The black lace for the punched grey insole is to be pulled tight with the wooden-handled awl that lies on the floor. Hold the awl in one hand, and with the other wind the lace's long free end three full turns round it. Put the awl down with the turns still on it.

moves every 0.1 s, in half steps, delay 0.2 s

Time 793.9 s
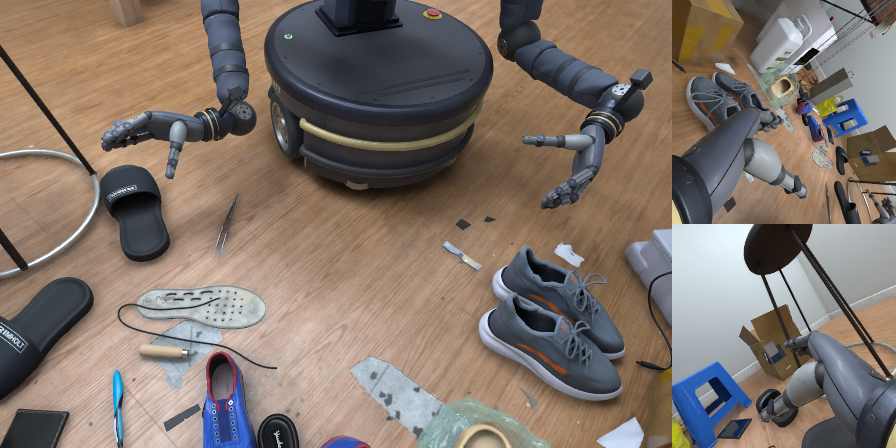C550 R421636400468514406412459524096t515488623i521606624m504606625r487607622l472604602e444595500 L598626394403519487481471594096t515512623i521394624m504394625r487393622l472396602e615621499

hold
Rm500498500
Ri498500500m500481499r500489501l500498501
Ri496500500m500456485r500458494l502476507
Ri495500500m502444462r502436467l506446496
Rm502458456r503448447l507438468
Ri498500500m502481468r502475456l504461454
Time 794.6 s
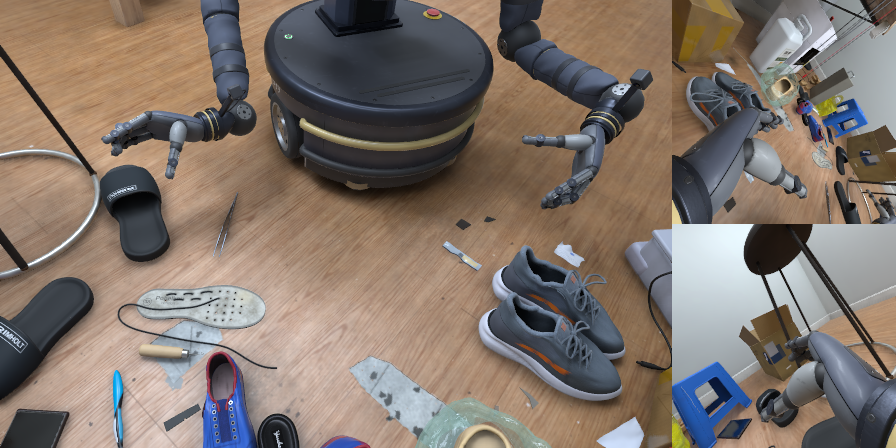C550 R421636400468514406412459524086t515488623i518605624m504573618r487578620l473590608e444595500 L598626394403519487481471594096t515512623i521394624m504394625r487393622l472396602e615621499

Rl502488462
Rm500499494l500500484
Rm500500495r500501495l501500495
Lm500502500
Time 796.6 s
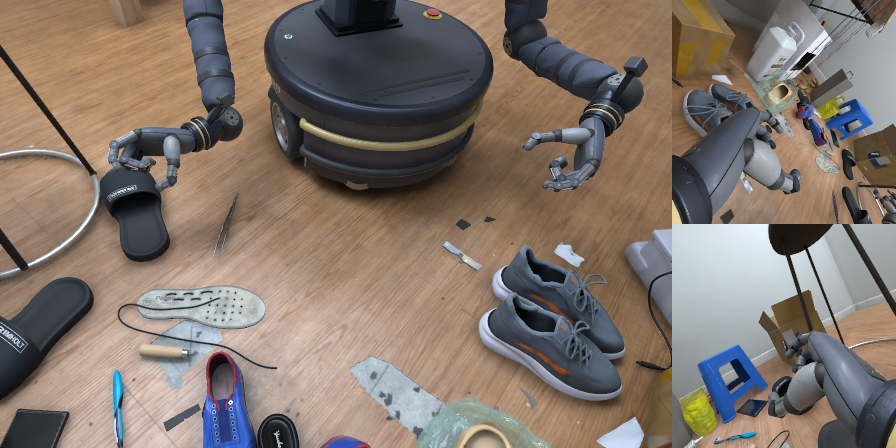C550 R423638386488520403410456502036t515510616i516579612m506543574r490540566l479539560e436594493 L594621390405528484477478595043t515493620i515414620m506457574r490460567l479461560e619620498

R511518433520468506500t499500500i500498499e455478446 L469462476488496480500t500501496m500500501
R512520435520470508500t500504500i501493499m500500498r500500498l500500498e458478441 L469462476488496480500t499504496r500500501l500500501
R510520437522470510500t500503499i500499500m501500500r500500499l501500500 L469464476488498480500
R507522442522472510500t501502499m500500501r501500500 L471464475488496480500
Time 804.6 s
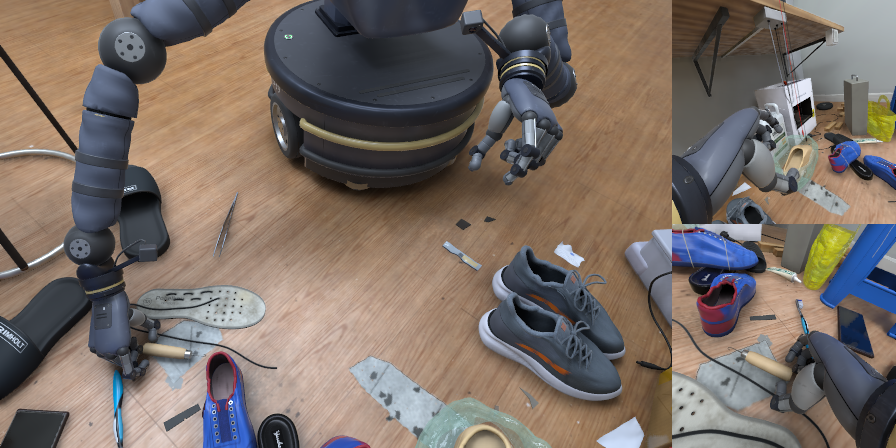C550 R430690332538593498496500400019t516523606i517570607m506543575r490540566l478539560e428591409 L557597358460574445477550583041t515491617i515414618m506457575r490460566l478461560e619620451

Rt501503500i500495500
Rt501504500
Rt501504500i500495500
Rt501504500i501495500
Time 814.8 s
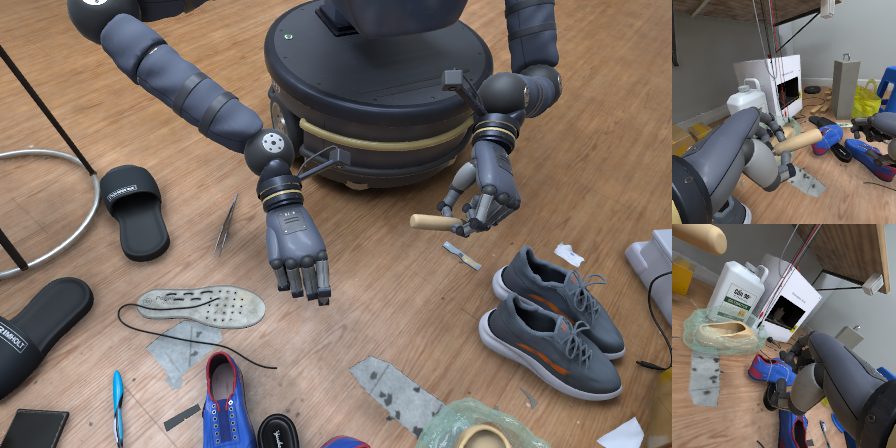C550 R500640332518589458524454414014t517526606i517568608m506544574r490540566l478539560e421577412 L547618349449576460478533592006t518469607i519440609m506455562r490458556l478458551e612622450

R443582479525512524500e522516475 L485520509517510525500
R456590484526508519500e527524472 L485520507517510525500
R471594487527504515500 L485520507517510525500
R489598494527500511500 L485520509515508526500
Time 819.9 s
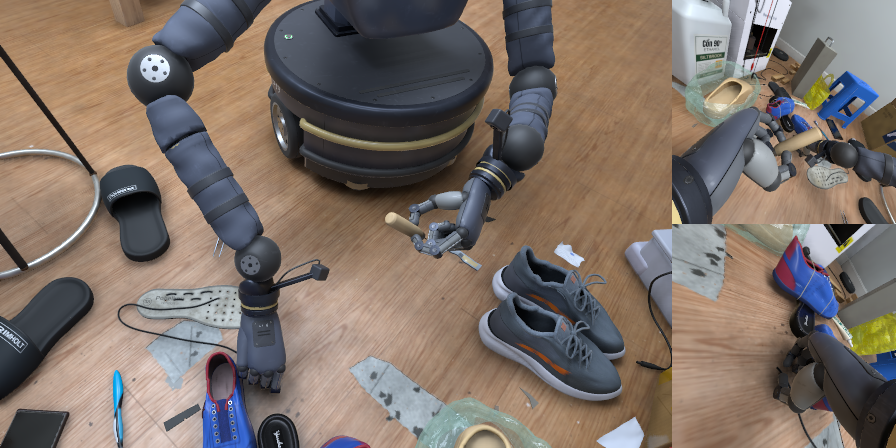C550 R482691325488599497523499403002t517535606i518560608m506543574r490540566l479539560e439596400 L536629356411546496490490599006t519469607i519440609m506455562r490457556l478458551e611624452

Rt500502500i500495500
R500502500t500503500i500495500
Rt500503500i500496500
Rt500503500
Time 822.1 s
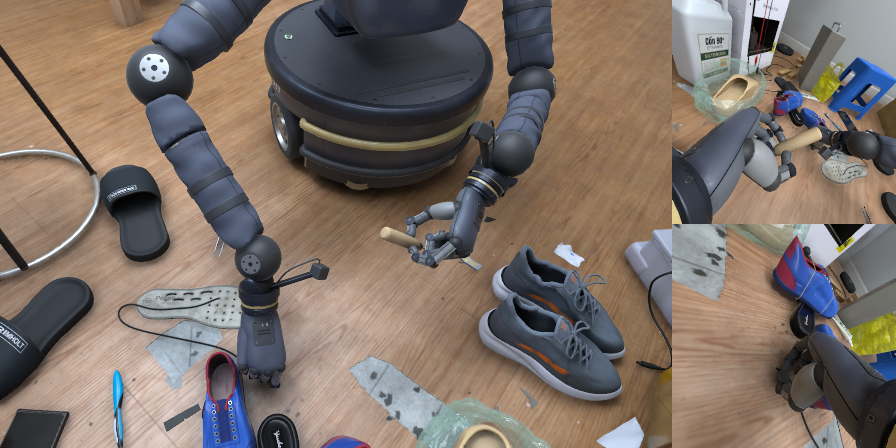C550 R482691326488599497523500403000t517540607i519552609m507544564r490541557l479540552e439596400 L537637356417555496489491599006t519469607i519440609m506455562r490457556l478458551e611624453

Rr500502499l500501499 L502596510499500462500
L504598509499500462500e482504501
L502598510499498462500e492494489
L502598510499498464500e496486478
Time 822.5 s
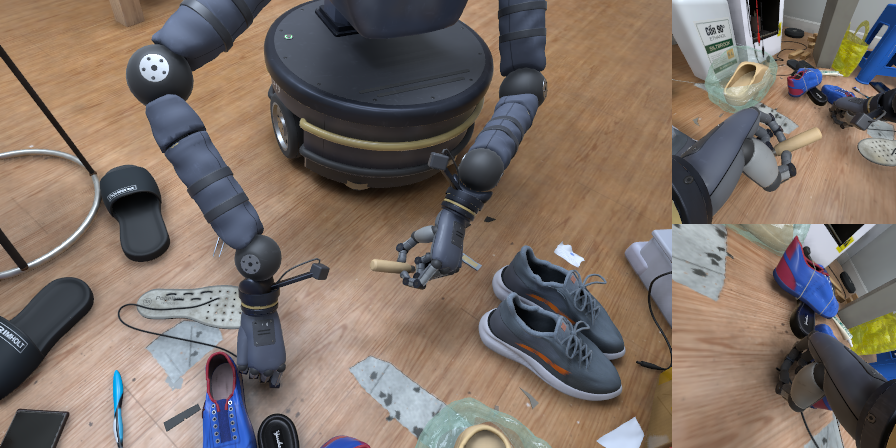C550 R482691326488599497523500403000t517540607i519552609m507545563r490542556l478542551e439596400 L538661359438578495487496599006t519469607i519440609m506455562r490457556l478458551e608627454

L501588506499500474500e495484476
L503574504499500486500e492486479
L502552502499498494500e493490487
L500532502e494492491
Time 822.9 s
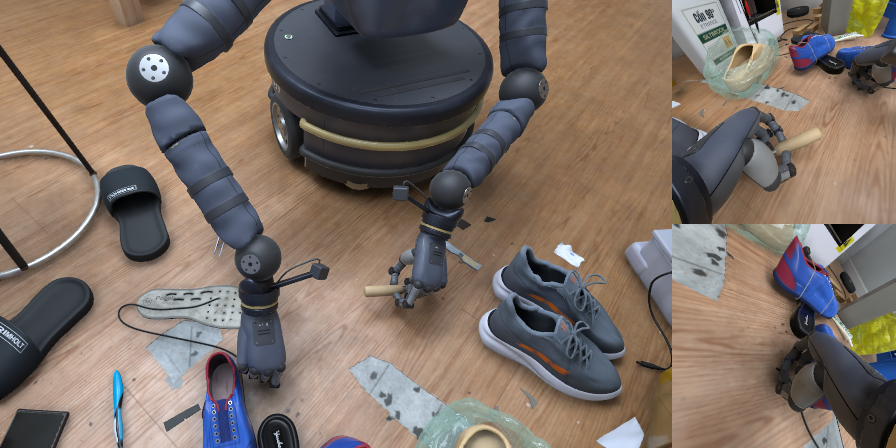C550 R482691326488599497523500403000t517540607i519552609m507545563r490543556l478542551e439596401 L539682360457590494486500599006t519469607i519440609m506455562r490457556l478458551e606624451

L500520500500500500500e497494493
L500514500e497496493
L500508500
hold
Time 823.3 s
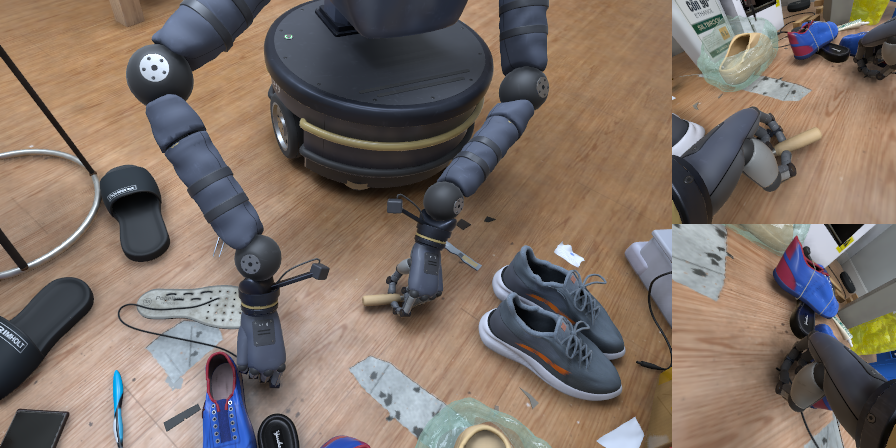C550 R482691326488599497523500403000t517540607i519552609m507545563r490543556l478542551e439596401 L540689360458591493485500599006t519469607i519440609m506455562r490457556l478458551e605623448

hold
Lt501492497
Lt500496498i500506497
Lt500501500i500500501
Lt500502500i500498500
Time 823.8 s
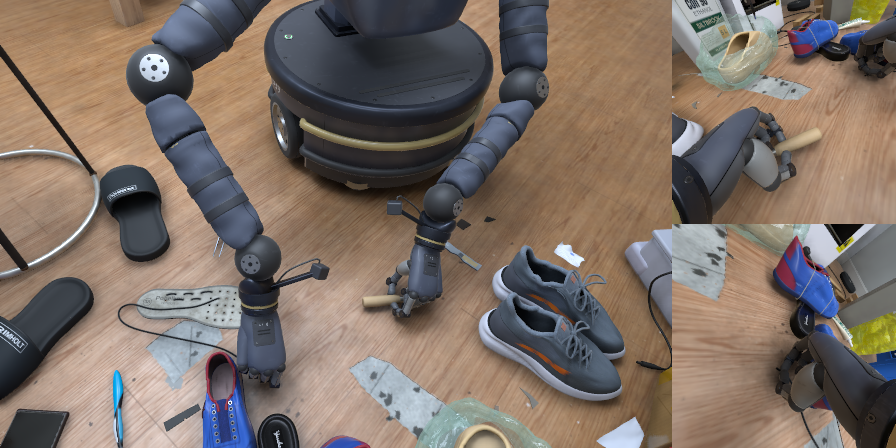C550 R482691326488599497523500403000t517540607i519552609m507545563r490543556l478542551e439596401 L539689360458591493485500599006t519469607i519440609m506455562r490457556l478458551e604622448

Lt500503500i500497500
Lt500504501i500496499
Lt500502500i500496500m500500501r500500501l500500501
Lt499500499i499498499m500501505r500500503l501502503
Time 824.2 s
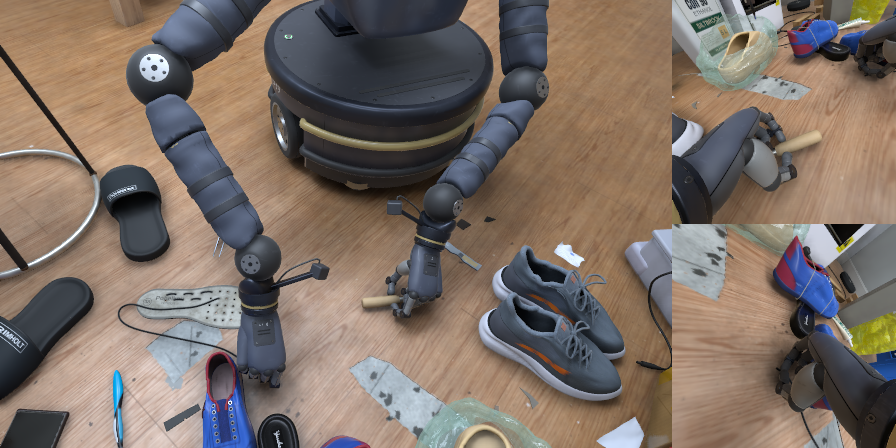C550 R482691326488599497523500403000t517540607i519552609m507545563r490543556l478542551e439596401 L539689360458590494485500599010t519471607i519438609m506455562r490457556l478458551e604622448

Lt499498499m500502507r500501504l501502506
L500502500m500502507r500502507l500501503
L500504500m500500506l501502503e501494494
L500506500m500500505r500500503l501502503e502492491
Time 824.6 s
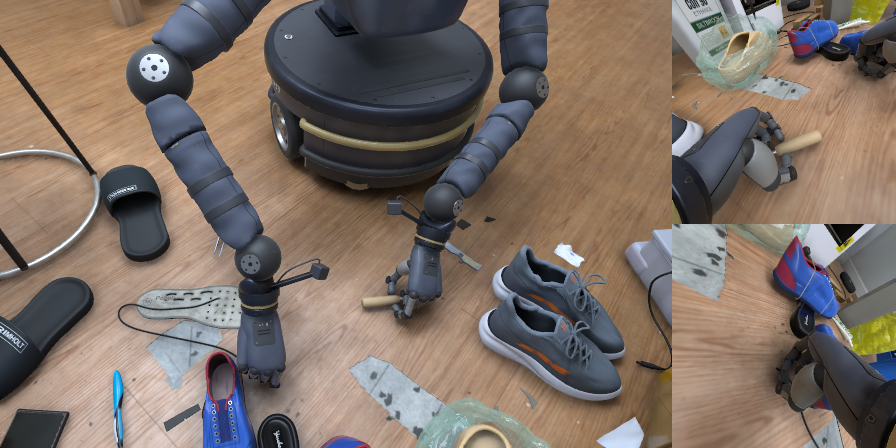C550 R482691326488599497523500403000t517540607i519552609m507545563r490543556l478542551e439596401 L539689360458590494485500599011t518472607i518435608m506456568r490458560l478460555e604622448

L500504498r500500502l501501503e502492491
L500506500m500500502r500500502e501496494
L500506500
L500506500l500500501
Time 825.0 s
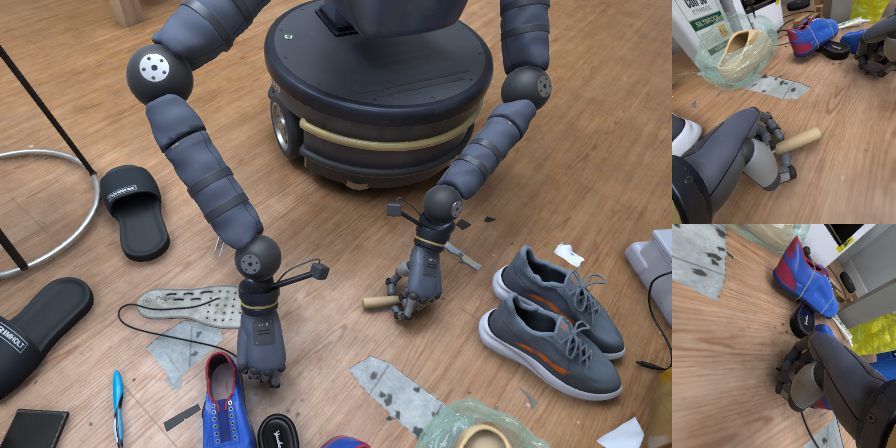C550 R482691326488599497523500403000t517540607i519552609m507545563r490543556l478542551e439596400 L539690360458590493485500599010t518471607i518435608m506457573r490459564l479461558e605621447

hold
R500500500 L500500500m500499502
Lm500499503
hold
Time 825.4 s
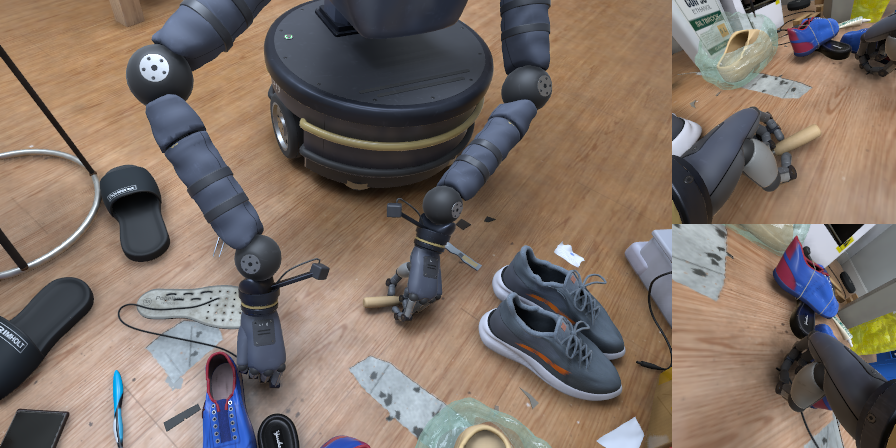C550 R482691326488599497523500403000t517540607i519552609m507545563r490543556l478542551e439596400 L540691360458591493485500599011t518471607i518435608m506457573r490459566l478461559e605621446

L498502502m500500502
hold
hold
Lt500497500i500503500
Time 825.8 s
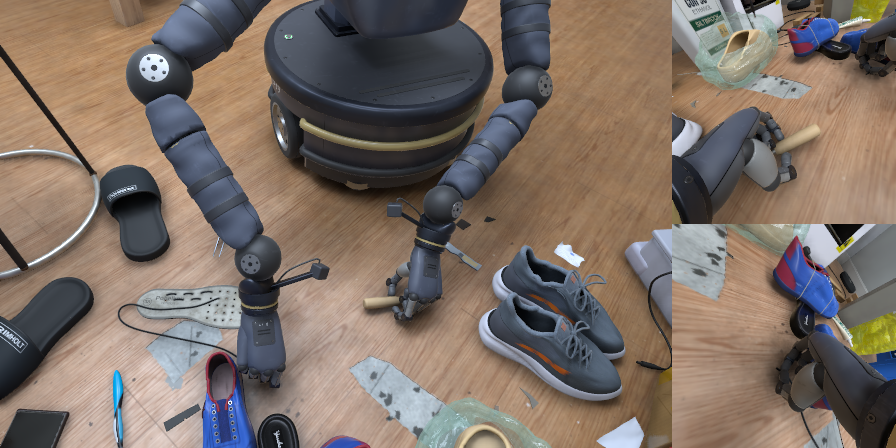C550 R482691326488599497523500403000t517540607i519552609m507545563r490543556l478542551e439596400 L540690360458591493485500599011t518471607i518435608m506456574r490459566l478461559e605621446

Lt500495500i500505500m500501500
L498500502i500505500
Lt500501499i500501499
L500502500t500497498i501504498m500500499l501500499
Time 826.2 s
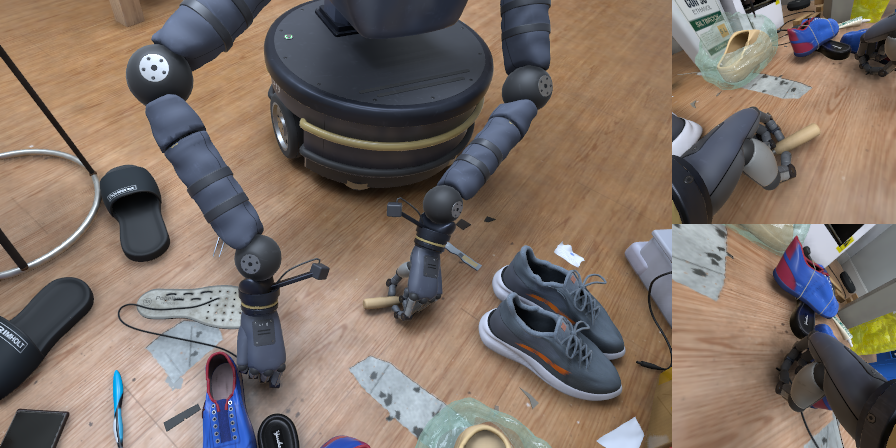C550 R482691326488599497523500403000t517540607i519552609m507545563r490543556l478542551e439596400 L540690360458591493485500599007t518469607i518437608m506456574r490459566l478461559e605621446

Lt501493496i502507496m500500497r500500497l501499498
L500500500t501489495i502510495m500500497l501499497
Lm500500497r500500497
Lt501489496i501510496m500500497r500500497l501500498
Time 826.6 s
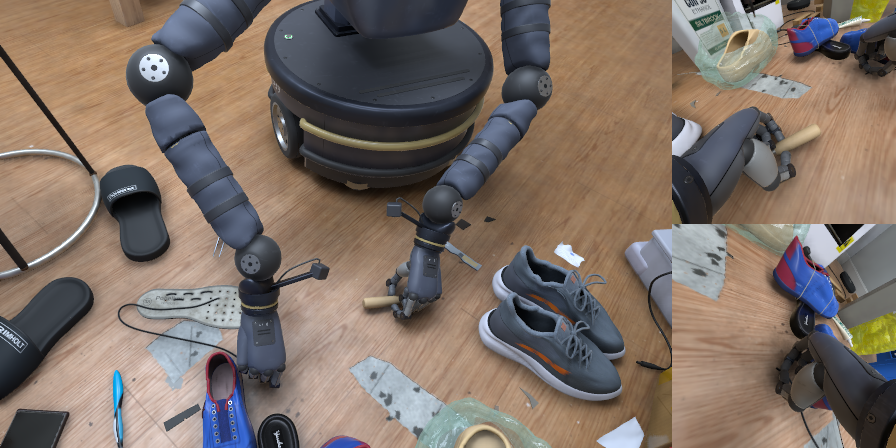C550 R482691326488599497523500403000t517540607i519552609m507545563r490543556l478542551e439596401 L539691360458591494485500599006t518468606i519439607m506457572r490459564l479461558e605621446

Lm500500497l500500498
L500500500m500500497r500500497l500500498
Lt501490495i502510495m500500497l500500498
Lm500500497r500499497l500499498
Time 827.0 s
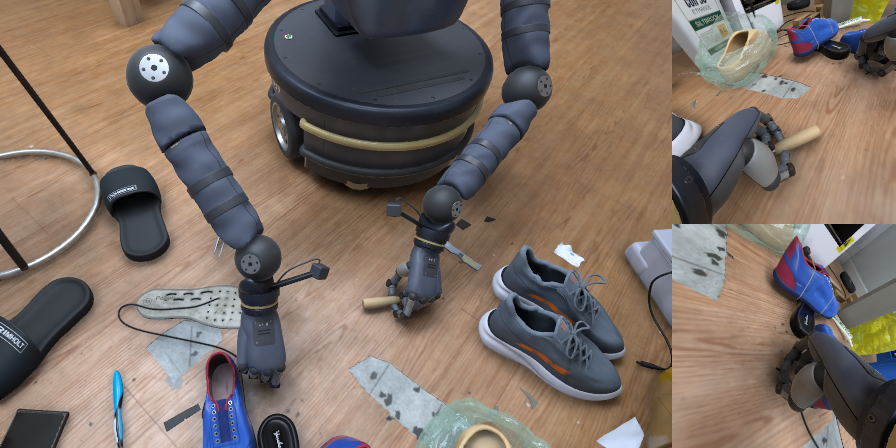C550 R482691326488599497523500403000t517540607i519552609m507545563r490543556l478542551e439596401 L539690360458590494485500599005t518468606i518439608m506457568r490459561l479460555e605621446

hold
Lm500499497r500499497l500499498
hold
R500494500 L500496500
R500484500 L500492500m500499499r500499499l500499499
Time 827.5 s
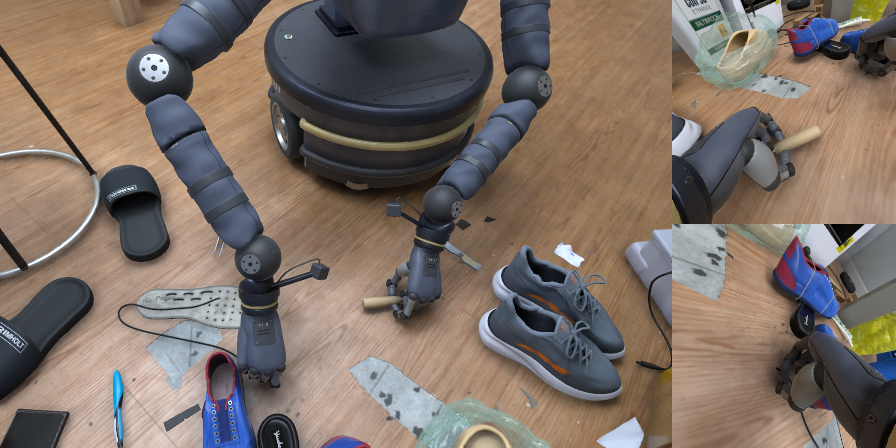C550 R482691326488599497523500403000t517540607i519552609m507545563r490543556l478542551e439596400 L539690360458591494485500599005t518467606i518439608m506456565r490458558l478459552e605621447

R500472500 L500486498
R500462500t501506497i501493496 L500482500e513488491
R500442500t501504498i501495497r499500500 L500478500e520482486
R502420502m500500501r499500501l500500501 L502472500e520484486
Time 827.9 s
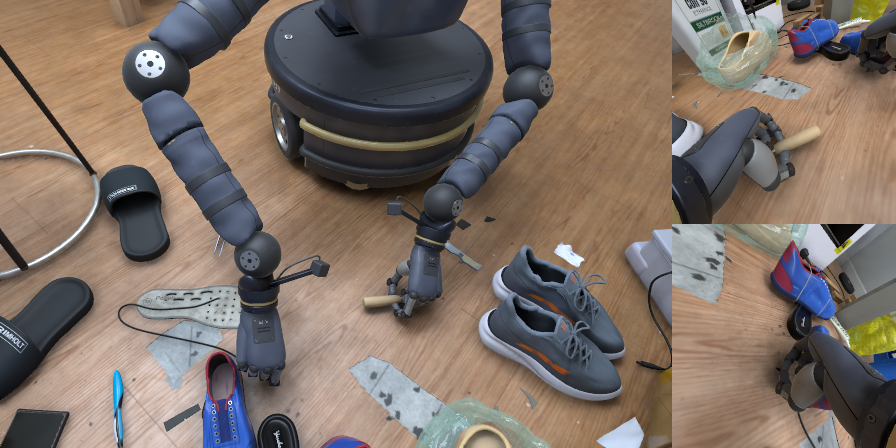C550 R482689326488599497523500403000t517540607i519552609m507545563r490543556l478542551e438594401 L540690360458591494485500599006t518467606i518439608m506455563r490458556l478459551e606621446

R503404506500502498500m500500502 L500464500
R506396509499504496500l501499502 L500456498500502502500
R508396511497506494500t501505497r500500501l501499501 L498450492501502506500
R511396512497508494500t501506497i502494496l501500500 L502446487500502508500
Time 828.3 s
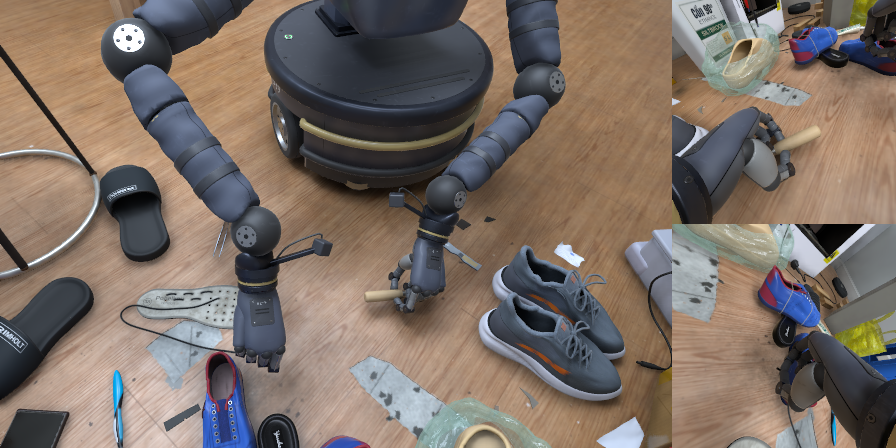C550 R482672326489599497522499402000t517540607i519552609m507545564r490543557l478542551e432585402 L540683360458591493485500599006t518467606i518439608m506455563r490458556l478458551e610617444

R513396514497508494500t501507496i502493495m500500499r500500499 L501446485500502512500
R513394514498508492500t501508496i501492495l500501499 L500446482501502516500e522476488
R513396516498508492500t500508495i499492494 L502446479500502518500e522474486
R513396516497508493500t499509495m500500499r500501499 L502448477500502518500
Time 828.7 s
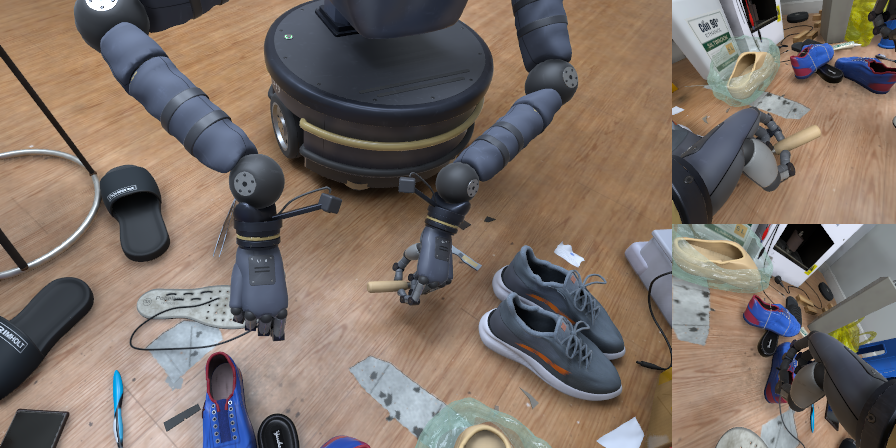C550 R485649329492600494517496402000t519540607i522552609m507545564r490543557l479541552e425576406 L539672358453588494486499599006t518467606i518439608m506455563r490458556l478458551e614614442

R518398517497508493500 L500450478500504518500
R520398517498506490500 L501448475500504518500
R524400518498504488500 L503448475500502520500
R532402516500502488500t499507496i498493495 L503448475500502520500
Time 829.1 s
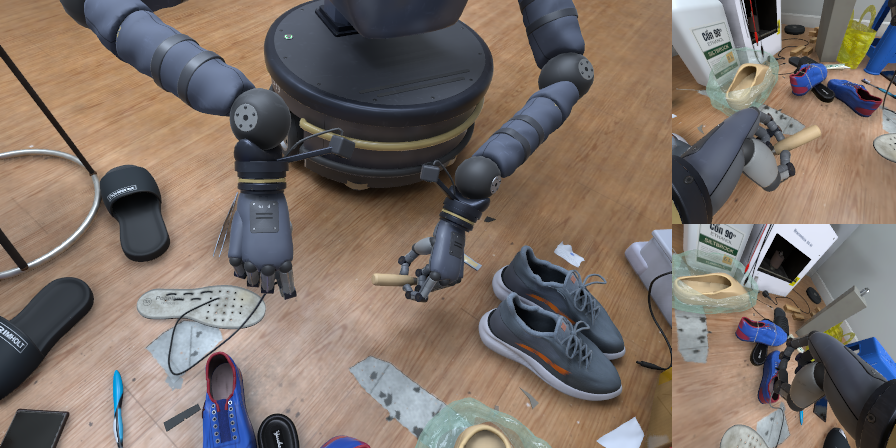C550 R488627332498600492510492401000t520540607i523551609m507545563r490543556l478542551e422569409 L539660354441581495488498599006t518467606i518439608m506455563r490458556l478458551e618609440

R542406516501498484500t498505497i497495496 L502450477500502520500
R551412519500494480500t498504498i496496497 L500450478500502520500e509474486
R561424519502488477500i497496497m500500501r500499501 L498450478500504518500
R573438518503484475500l501499501e514496479 L495450476499504516500
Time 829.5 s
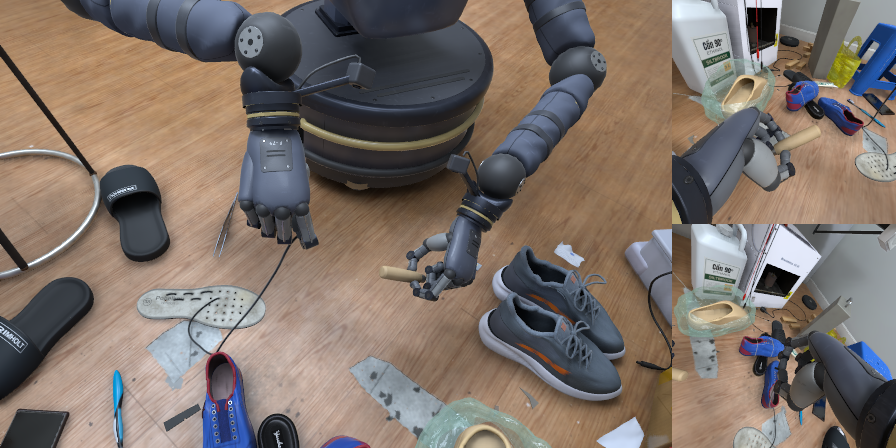C550 R495605336508599491508491401000t520540607i523551609m507545563r490543556l478542551e421566409 L539649348430571496491496599006t518467606i518439608m506455563r490458556l478458551e620604437

R578454515505480473500m500500502 L490448480499502516500
R578466513504478471500r500500501 L486450482501502516500
R571476510505478473500i501495497 L481456487500502512500
R561480508504482477500 L474462493
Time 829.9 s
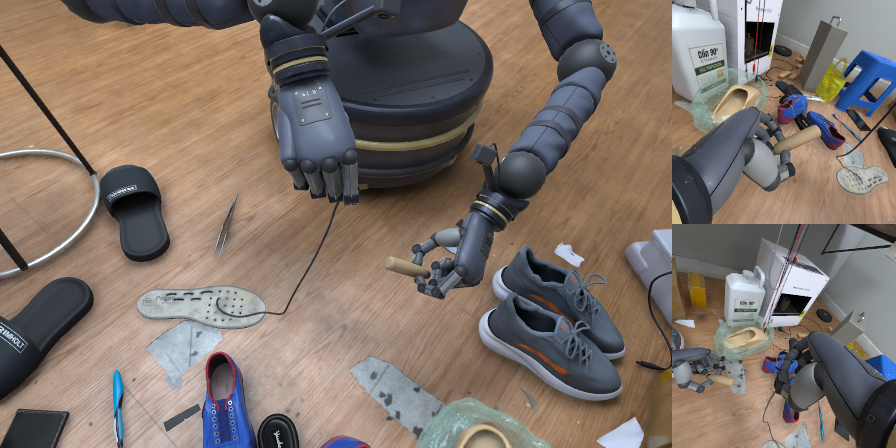C550 R511591340526596495517490402000t517540607i519552609m507545564r490542557l479541552e424565405 L538638344421561497493496600006t518467606i518439608m506455563r490458556l478458551e621600434

R546486507503486483500 L471472498
R536490505504490487500 L475478497
R527492503502492489500 L481484498
R521492504500494492500 L488488500
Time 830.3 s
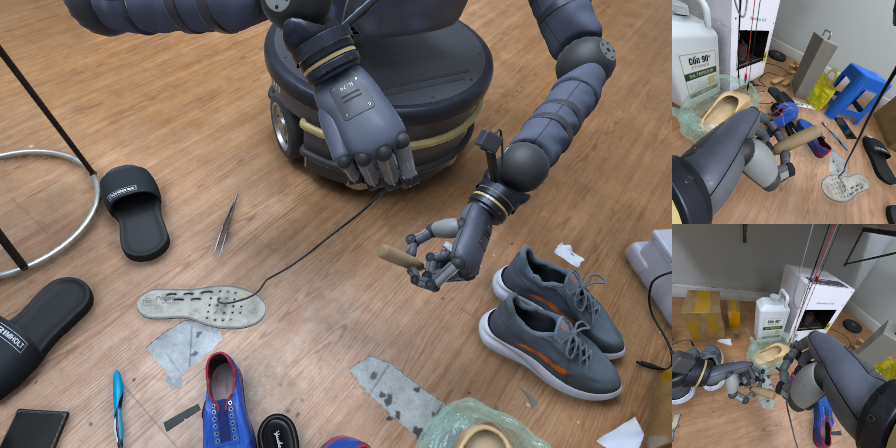C550 R524587343542591503529490405000t517540607i520552609m507545565r490542558l479541552e428567401 L532629342418557498495495600006t518467606i518439608m506455563r490458556l478458551e618597432

R511496502501496494500 L494494501
R504498501
hold
hold
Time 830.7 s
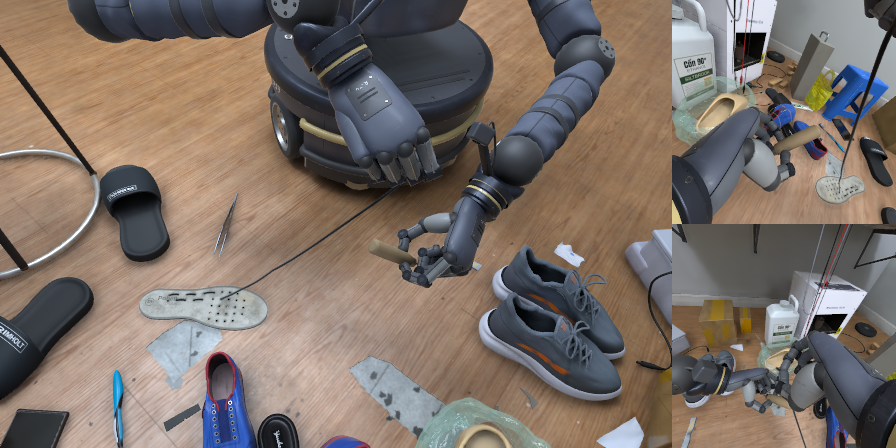C550 R529585344547588506533489406000t517540607i520552609m507545565r490542558l479541552e429568400 L530627341418557498494495600006t518467606i518439608m506455563r490458556l478458551e616596431

hold
hold
hold
hold
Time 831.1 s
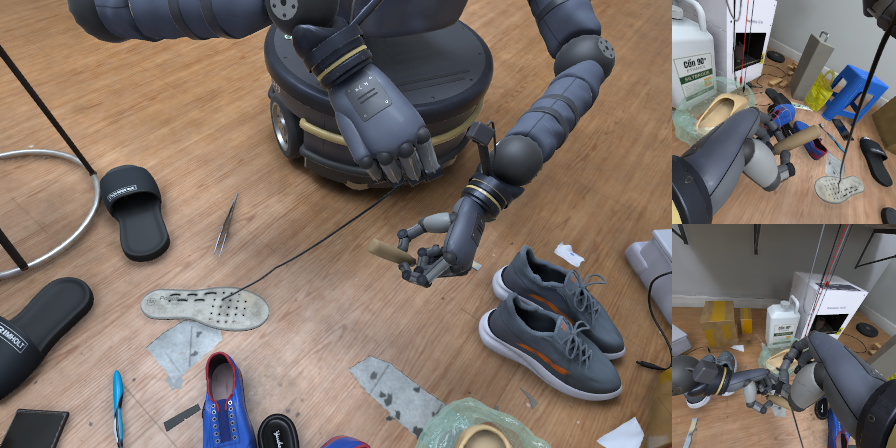C550 R529585344548587507533489406000t517540607i520552609m507545565r490542558l479541552e429568400 L530627341418557498494495600006t518467606i518439608m506455563r490458556l478458551e616596431

hold
L500500500
hold
hold
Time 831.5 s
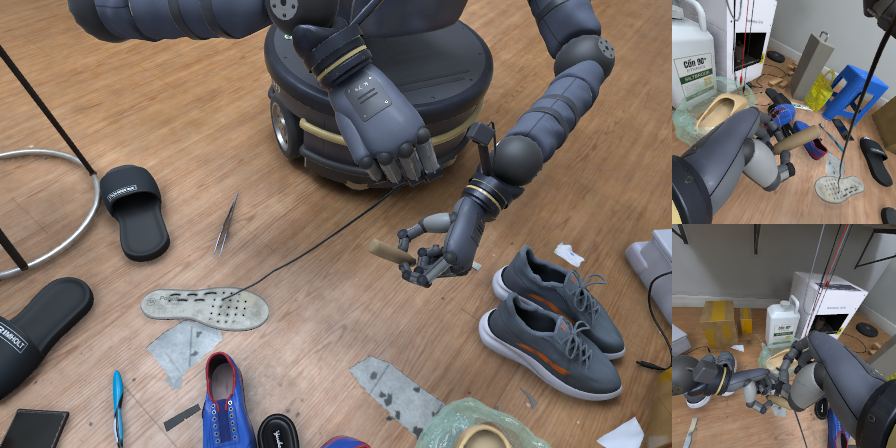C550 R529585344548587507533489406000t517540607i520552609m507545565r490542558l479541552e429568400 L530627341418557498494495600006t518467606i518439608m506455563r490458556l478458551e616596431

hold
hold
hold
hold
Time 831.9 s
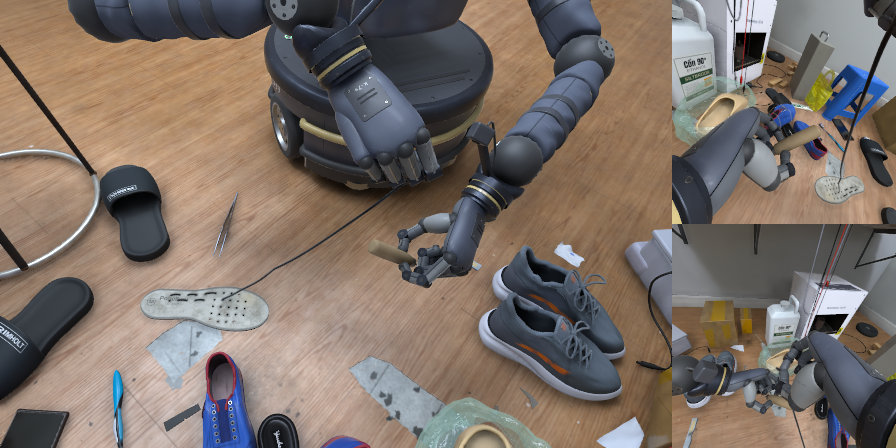C550 R529585344548587507533489406000t517540607i520552609m507545565r490542558l479541552e429568400 L530627341418557498494495600006t518467606i518439608m506455563r490458556l478458551e616596431

hold
hold
hold
hold
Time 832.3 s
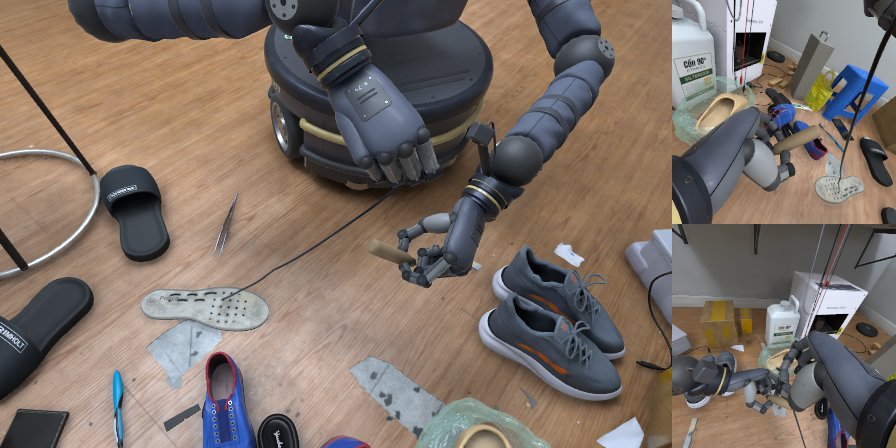C550 R529585344548587506533489406000t517540607i520552609m507545565r490542558l479541552e429568400 L530627341418557498494495600006t518467606i518439608m506455563r490458556l478458551e616596431

hold
hold
hold
R500500500 L486488501501496504500
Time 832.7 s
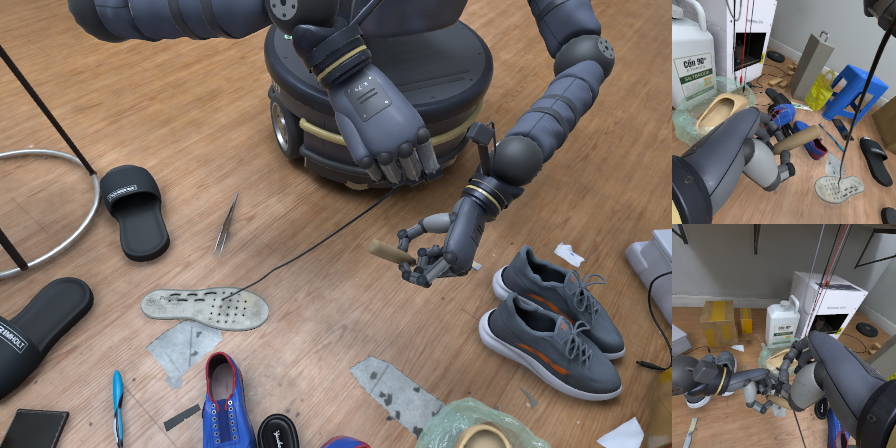C550 R529585344548587506533489406000t517540607i520552609m507545565r490542558l479541552e429568400 L530627341418557498494495600006t518467606i518439608m506455563r490458556l478458551e616596431

R500500500500498498500 L470474504501492506500e493492493
R500502500499494494500 L456464506503492506500e489476486
R500502500498490490500 L453460507503492504500e488466480
R498502500498490488500 L452458515e492462481
